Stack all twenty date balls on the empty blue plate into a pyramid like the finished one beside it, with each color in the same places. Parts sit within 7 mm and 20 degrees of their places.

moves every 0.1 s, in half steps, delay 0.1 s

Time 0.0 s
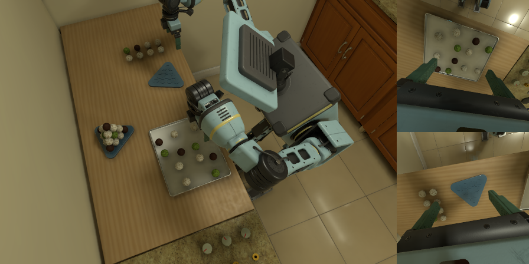C561 R469734502501600500541499409110e530693547 L500731384500600500541500409110e548689324

hold
R500494500 L500494500e493508498
R500480500e496494506 L500480500e484516498
R502464499499500503500e495486508 L503462501e482510498
R503452501e496472506 L503450501499500503500e484500504
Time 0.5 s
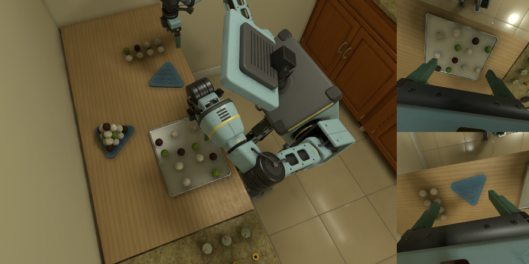C561 R470728502499600499541499409110e530691548 L501724384500600500541501409110e545691324

R503442501e498460501 L503442501e486492509
R501450502e498458501 L500452500e491486510
R500456500e499456503 L500458500e495480510
R499458498e501454502 L500458500e499478509
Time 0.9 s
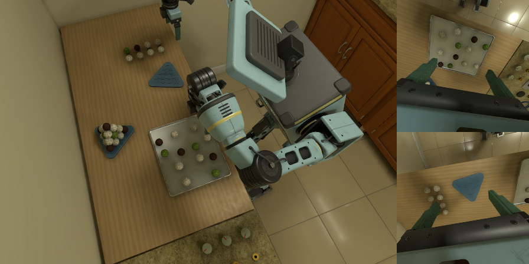C561 R470716502499600499541500409110e530682548 L501713384499600500541500409110e543688326

R500462500e500454500 L500462500e500482511
R498472501e498458501 L499474498499500498500e498490511
R497488499501500497500e496468501 L497490499501500497500e497504510
R495502498 L496504500501500497500e494516507
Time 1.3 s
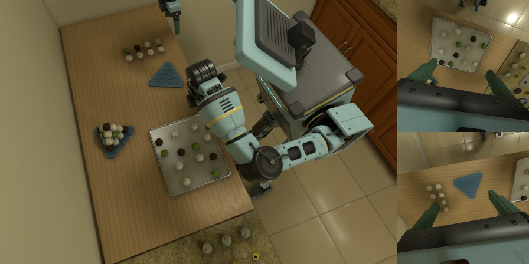C561 R470711502500600500541500409110e529673548 L501708384499600500541500409110e543685328

L497508499
R500500500
hold
hold
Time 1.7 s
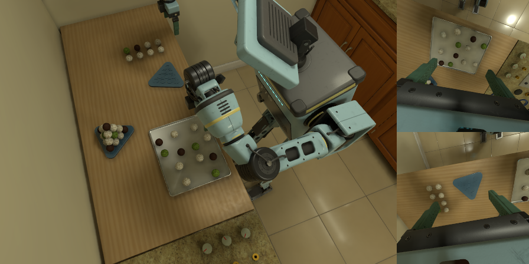C561 R469712502501600500541500409110e529673548 L500709384500600500541500409110e543687328

B500500503
B499501513
B497503527
B494504542
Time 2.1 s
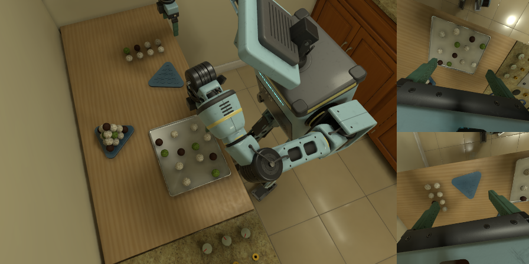C561 R466712494501600500546499411110e525673545 L504709378500600500546500411110e547687326

B493505554
B492506563
B491507569
B491507571
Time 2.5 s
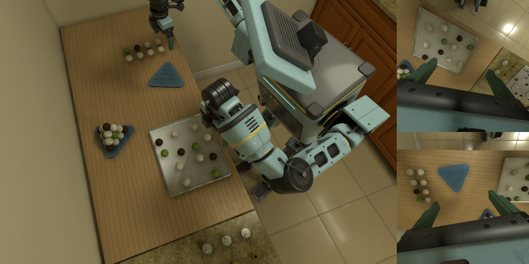C561 R461712470501600500560499420110e509673528 L517709362500600500560500420110e571687317

B491506570
B492505565
B493505556
B494504545
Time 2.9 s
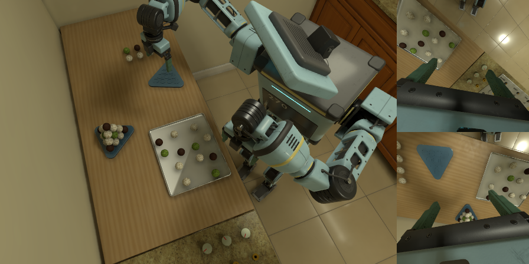C561 R460712442501600500575500434110e495673508 L536709347500600500575500434110e597687313

B496503532
B498502518
hold
hold
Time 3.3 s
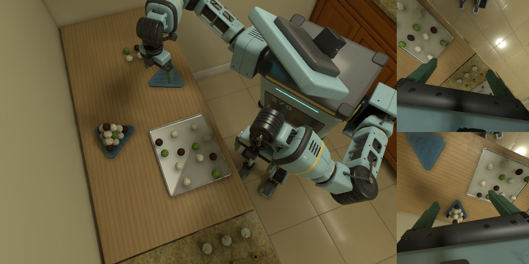C561 R460712432501600500579500439110e491673501 L543709342500600501579500439110e606687313

hold
hold
hold
R514506482500498500460
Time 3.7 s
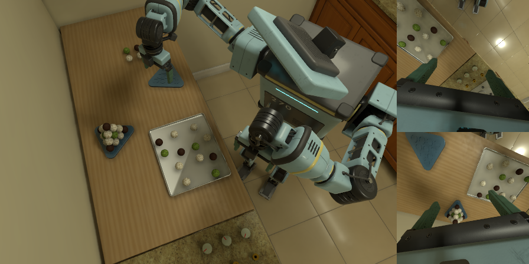C561 R461712432501600500579499439109e491673501 L543709343500600500579500438110e606687313

R529516463500494500460
R539534451500492500460
R543550445500490500460
R542566443500490500471
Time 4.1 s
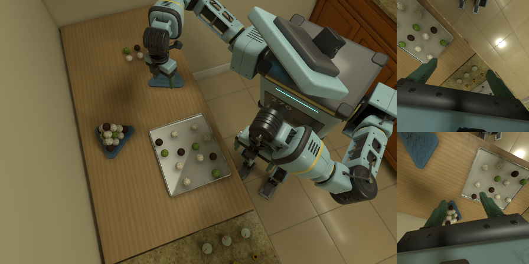C561 R469721421501600501583500444051e490669496 L543709343500600500579500438110e606687313

R541574446498490501500
R540578448498490501500
R538580449500490500500
R539582451500490500500
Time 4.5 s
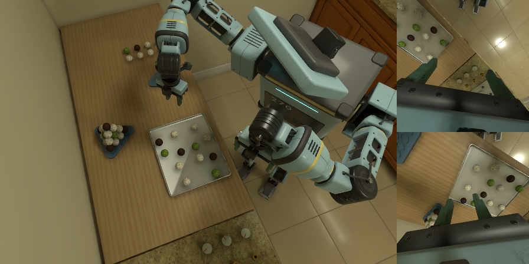C561 R477736411500600501586500449044e486667486 L543709343500600500579500438110e606687313

R537582452498490501500
R537584452498490501500
R537584452498490501500
R537584452497488499500
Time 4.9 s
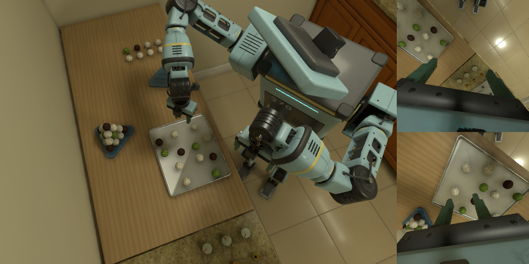C561 R485754401500600501590501456044e482665470 L543709343500600500579500438110e606687313

R537582452497488499500
R535574452498490501500e481528417
R533564453498490501500e478544431
R528548461498492501500e481548450
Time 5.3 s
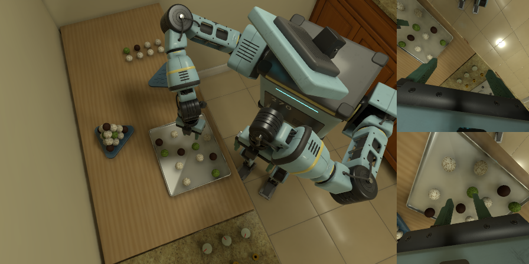C561 R493770391500600500593500463044e478671452 L543709343500600500579500438110e606687313

R523532472500494500500e485538467
R513516484
hold
hold
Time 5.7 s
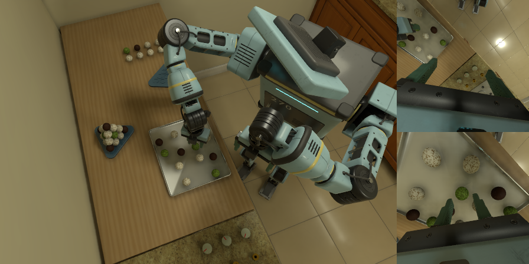C561 R496775387500600501594500466044e476676447 L543709343500600500579500438110e606687313

hold
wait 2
R498498501
hold
hold
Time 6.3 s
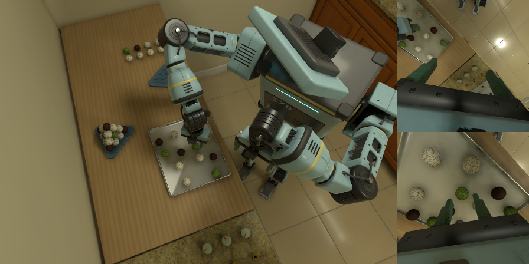C561 R496774387500600500594500466044e476676447 L543709343500600500579500438110e606687313

hold
R500520504500498500500
R500540506500498500497
R500540504e491526493
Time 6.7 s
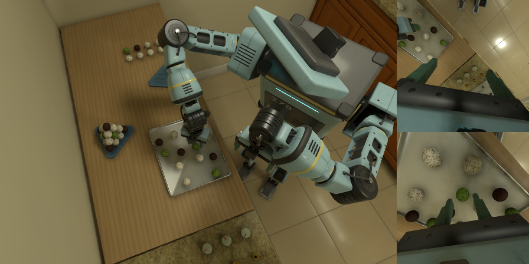C561 R496780388500600501594500466041e475678446 L543709343500600500579500438110e606687313

R498528501e490528497
R500516500498500501497e491522505
R500506500e494516507
R501504502500500500497
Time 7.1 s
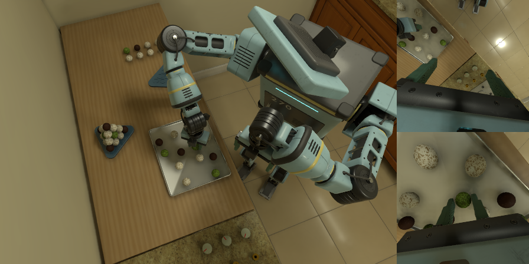C561 R496783388500600500594500466035e474683446 L543709343500600500579500438110e606687313

hold
R500502500500500500497
hold
R501498502
R498478507
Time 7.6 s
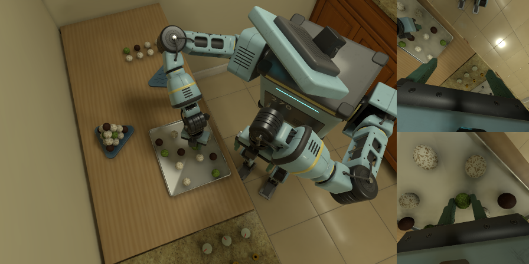C561 R496783388500600500594500466033e474683447 L543709343500600500579500438110e606687313

R493458516
R478454543500498500500
R463462572502494499497
R455472590502492499496
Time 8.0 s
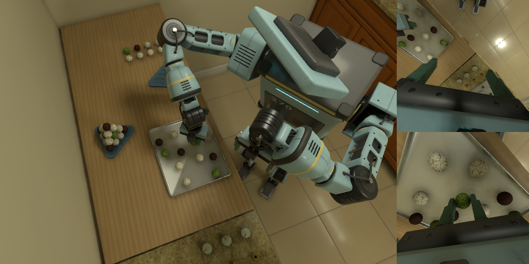C561 R491774397500600500595500468033e474680462 L543709342500600500579500438110e606687313

R456480596500492500508e511546639
R459486595500492500500e520570640
R460488590503492501500
R463492583503492501500
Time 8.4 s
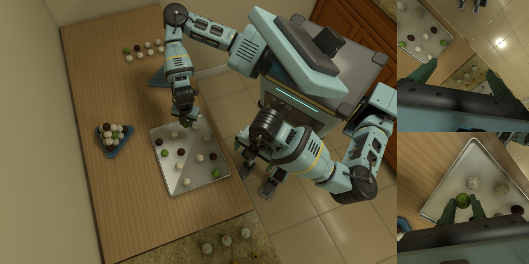C561 R482770417500600499597500475032e478695492 L543709343500600500579500438110e606687313

R469494576502494499500
R473498575502494499500e553632572
R466498584503494501500e562604562
R461496599503492501500e574592559
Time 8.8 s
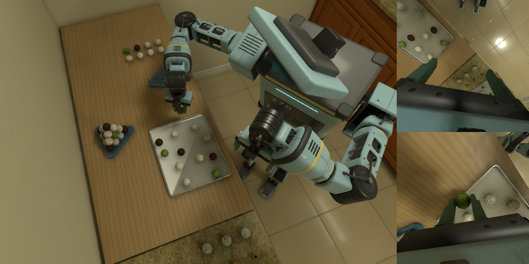C561 R477769431501600499598499479033e490723509 L543709343500600500579500438110e606687313

R461498605503492501500e575566557
R462498607503492501500e568520555
R462502609503492501500e563494553
R462500607503492501500e557478549
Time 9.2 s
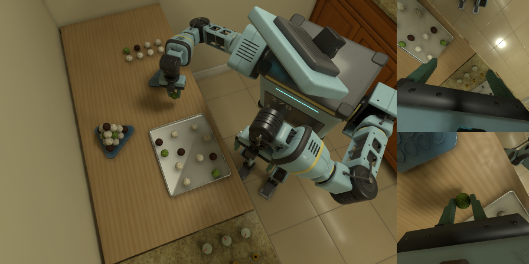C561 R469769453501600499599499486033e506731521 L543709343500600500579500438110e606687313

R462502607503492501500e554486539
R463504604503492501500e550500530
R467508598503492501500e545508523
R472508590501492502500e536506516
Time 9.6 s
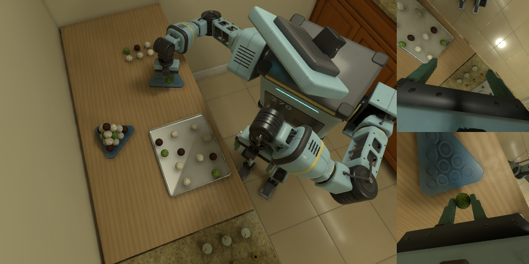C561 R461770476501600500600499492033e517730528 L543709343500600500579500438110e606687313

R479510572500492500500 L500500500
R483510551502494499500
R491506527
R497500510
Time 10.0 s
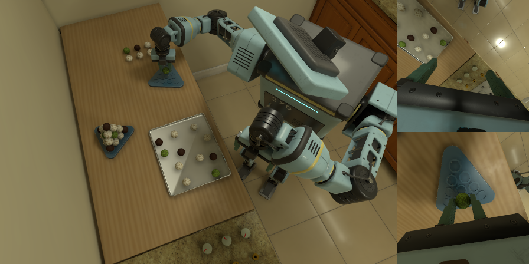C561 R457772490501600500600499497033e521731530 L543709343500600500579500438110e606687313

hold
hold
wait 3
R501502497
hold
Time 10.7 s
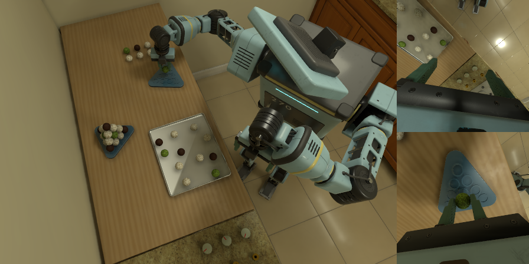C561 R457772490500600500600500497033e521731530 L543709343500600500579500438110e606687313

R500500500
hold
hold
R499520498
R497538497
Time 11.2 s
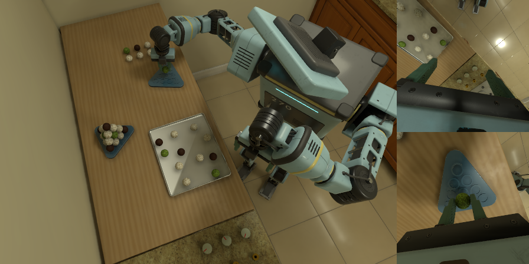C561 R457774490501600500600499497033e521731530 L543709343500600500579500438110e606687313

R497538497
R497528499
R500516500
R500510500498498501500
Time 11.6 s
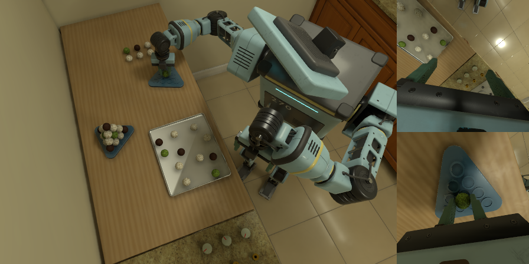C561 R456780490501600500600499497033e521732530 L543709343500600500579500438110e606687313

hold
R500502500500500500511
hold
hold
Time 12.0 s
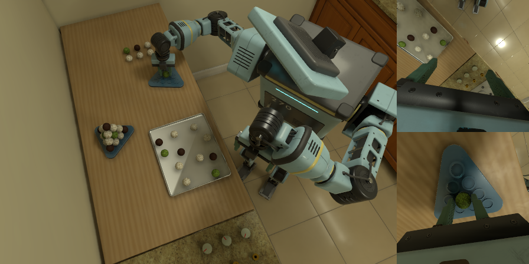C561 R456781490500600500600500497044e521733530 L543709343500600500579500438110e606687313

hold
hold
hold
R500476504
R496452517
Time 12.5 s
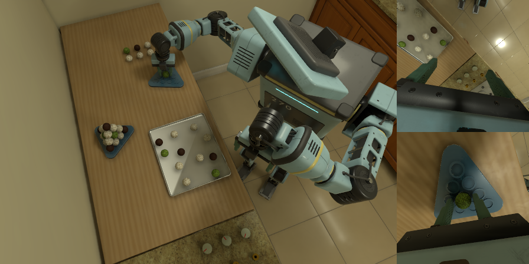C561 R456777490500600500600500497044e521732530 L543709343500600500579500438110e606687313

R489452545
R480464576
R475478597
R474488604
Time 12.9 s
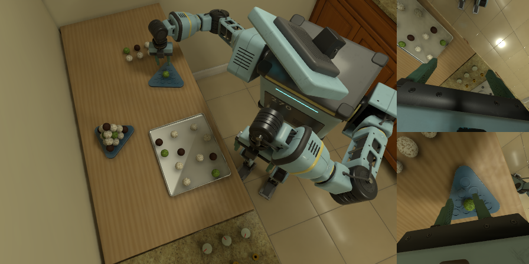C561 R452770508500600499600500497044e523730531 L543709343500600500579500438110e606687313

R472496607
R473502609
R471506608
R472510605e482478498
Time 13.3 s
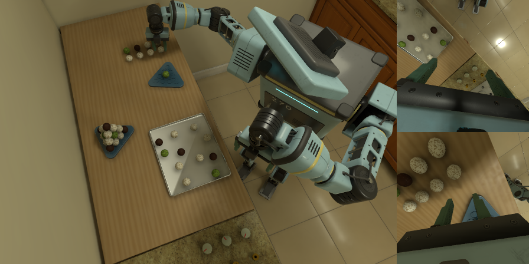C561 R445771531500600499600500497044e522728531 L543709343500600500579500438110e606687313

R474514600
R476516588
R482518569
R486516548
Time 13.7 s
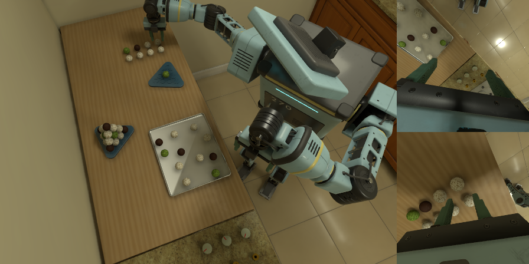C561 R441774547500600499600500497044e516724529 L543709343500600500579500438110e606687313

R491508527
hold
hold
hold
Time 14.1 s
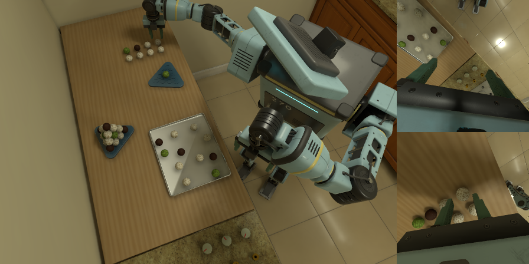C561 R440775551500600500600500497044e514724529 L543709343500600500579500438110e606687313

R500524500
R497544499500500500497
R497542499
R500528500500500500497
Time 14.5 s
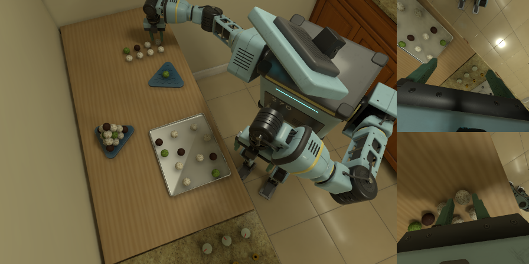C561 R440782550500600500600500497041e514726528 L543709343500600500579500438110e606687313

R500516500
R500508500500500500497
hold
R500500500500500500497
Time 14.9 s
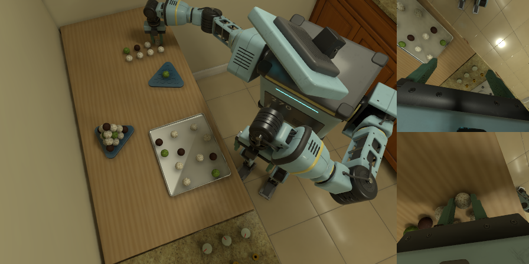C561 R440784550500600500600500497033e514727527 L543709343500600500579500438110e606687313

hold
hold
R500476496
R501454487
R508450459
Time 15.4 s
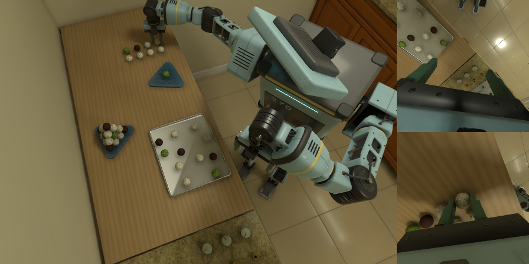C561 R440779549500600500600500497033e514726528 L543709343500600500579500438110e606687313

R512458431
R516466413500500500500
R517474404e523506508
R517482399e512506504
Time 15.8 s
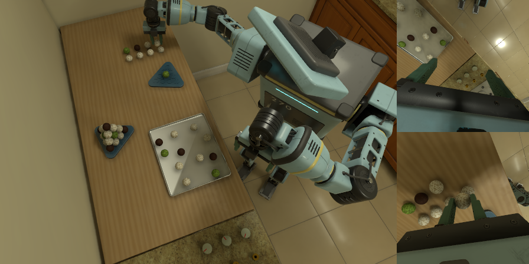C561 R444771529500600501600500497033e520727531 L543709343500600500579500438110e606687313

R516488397e504506500
R516492395
R517496395
R517498395
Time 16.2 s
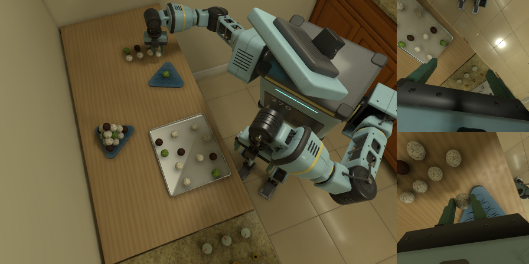C561 R447769506500600501600500497033e520728530 L543709343500600500579500438110e606687313

R516504397
R515508404
R514510413
R511512434
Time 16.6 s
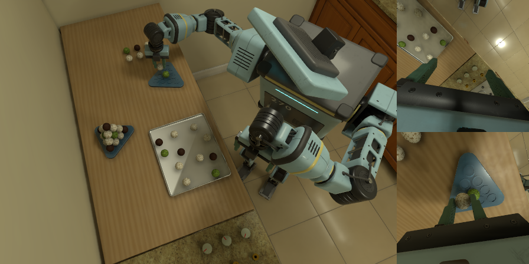C561 R450770488500600500600500497033e515729528 L543709343500600500579500438110e606687313

R508512454
R503506475
R501502491
hold
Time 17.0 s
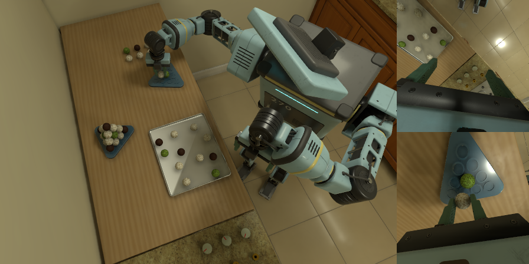C561 R452772482500600500600500497033e513729527 L543709343500600500579500438110e606687313

hold
R501520502
R501540502
R500540500e505500502
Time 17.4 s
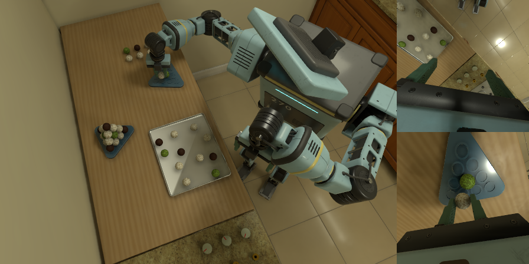C561 R452776482500600500600500497033e514730527 L543709343500600500579500438110e606687313

R500528500e503496503
R500516500
R500510500
hold
